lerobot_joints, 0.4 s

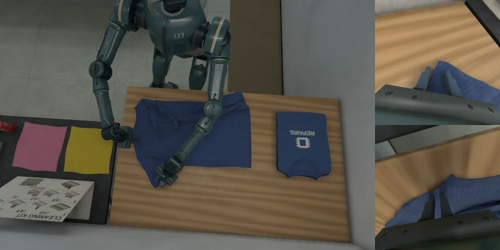R joints 72 9 -79 44 -86 77 -77, 577 -32 797, -11 36 -93, -96 -30 0, 14. L joints 71 17 -81 36 80 -38 -4, 740 177 797, 59 -24 -77, -36 -93 2, 34. Torso joints 346. Base. Camera 646 311 2018, -20 -9 -98, -36 93 -1
{"right_j1.pos": 72.5, "right_j2.pos": 9.3, "right_j3.pos": -79.4, "right_j4.pos": 44.4, "right_j5.pos": -85.7, "right_j6.pos": 76.8, "right_j7.pos": -76.6, "right_grip.pos": 12, "left_j1.pos": 71.2, "left_j2.pos": 17.3, "left_j3.pos": -80.8, "left_j4.pos": 36.2, "left_j5.pos": 79.9, "left_j6.pos": -38.5, "left_j7.pos": -3.7, "left_grip.pos": 31, "t1.pos": 345.6, "forward.pos": 0.0, "left.pos": 0.0, "turn_left.pos": 0.0}

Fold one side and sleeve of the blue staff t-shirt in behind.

{"right_j1.pos": 72.4, "right_j2.pos": 8.9, "right_j3.pos": -79.4, "right_j4.pos": 43.6, "right_j5.pos": -85.7, "right_j6.pos": 76.9, "right_j7.pos": -76.9, "right_grip.pos": 12, "left_j1.pos": 70.9, "left_j2.pos": 16.9, "left_j3.pos": -81.7, "left_j4.pos": 36.8, "left_j5.pos": 78.5, "left_j6.pos": -38.5, "left_j7.pos": -1.6, "left_grip.pos": 0, "t1.pos": 345.0, "forward.pos": 0.0, "left.pos": 0.1, "turn_left.pos": 0.0}
